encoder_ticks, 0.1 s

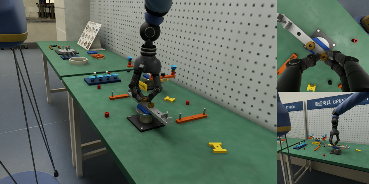R joints 93 63 -116 123 -70 -12 17, 567 -386 107, 0 0 -100, -64 76 -1, 13, tips 0 -18 177, 15 18 178, -15 16 178. Torso joints 836. Base. Camera 152 -1046 446, 46 80 -38, 88 -48 6
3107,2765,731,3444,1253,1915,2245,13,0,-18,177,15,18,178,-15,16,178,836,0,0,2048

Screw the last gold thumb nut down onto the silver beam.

3096,2769,747,3447,1245,1912,2508,0,0,1,168,15,5,173,-15,3,173,835,0,0,2048
